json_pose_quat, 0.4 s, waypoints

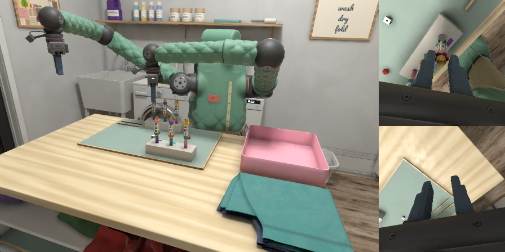R 519 -738 1150, 0 0 -100, -77 -64 0, 28. L 416 -355 1021, 0 0 -100, -99 -16 0, 21. Camera 1542 -135 1322, -93 -3 -36, -5 100 3
{"right": {"position": [0.519, -0.738, 1.150], "rotation": [0.000, 0.905, -0.426, -0.001], "gripper": 0.028}, "left": {"position": [0.416, -0.355, 1.021], "rotation": [0.000, -0.760, 0.649, -0.001], "gripper": 0.021}}

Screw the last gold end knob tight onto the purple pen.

{"left": {"position": [0.416, -0.355, 1.022], "rotation": [0.000, -0.969, 0.248, 0.000]}}
